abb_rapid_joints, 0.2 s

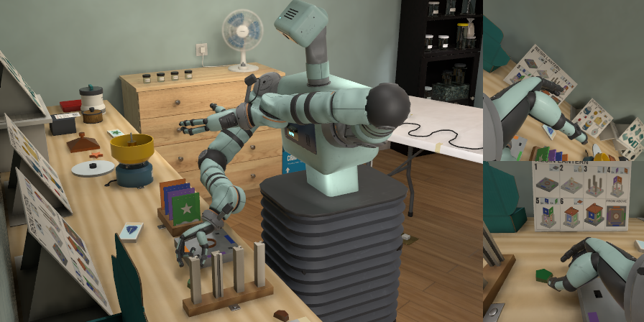R joints 55 9 -68 88 21 -84 153, 489 145 44, 27 62 -73, 92 -40 0, 24, tips 13 14 104, 13 65 105, 5 37 63. L joints -63 128 84 137 -163 36 6, 432 84 413, 28 -96 -5, -90 -28 33, 81, tips 13 10 103, 18 -89 104, 3 -89 105. Torso joints 249. Base. Camera 873 1372 783, -37 -86 -34, -92 40 -2
T_ROB_R: MoveAbsJ [55.1,8.6,-68.2,88.1,21.1,-84.4,152.5], vmax, fine, tool0;
T_ROB_R: g_MoveTo 24.0;
T_ROB_R: Set_thumb [12.9,14.0,104.4];
T_ROB_R: Set_index [13.0,64.6,105.0];
T_ROB_R: Set_middle [5.2,36.6,62.8];
T_ROB_L: MoveAbsJ [-62.8,128.3,83.7,137.4,-163.4,36.4,6.4], vmax, fine, tool0;
T_ROB_L: g_MoveTo 80.6;
T_ROB_L: Set_thumb [12.7,10.3,103.3];
T_ROB_L: Set_index [17.8,-89.0,104.3];
T_ROB_L: Set_middle [3.4,-89.5,105.3];
Set_torso [248.9];
Set_base [0.0,0.0,0.0];

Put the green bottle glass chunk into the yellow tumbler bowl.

T_ROB_R: MoveAbsJ [55.3,5.0,-69.3,82.4,18.8,-83.0,154.4], vmax, fine, tool0;
T_ROB_R: g_MoveTo 23.9;
T_ROB_R: Set_thumb [12.9,13.9,104.4];
T_ROB_R: Set_index [13.0,64.2,105.0];
T_ROB_R: Set_middle [5.2,36.7,63.2];
T_ROB_L: MoveAbsJ [-62.9,128.4,83.7,137.3,-163.6,36.5,6.5], vmax, fine, tool0;
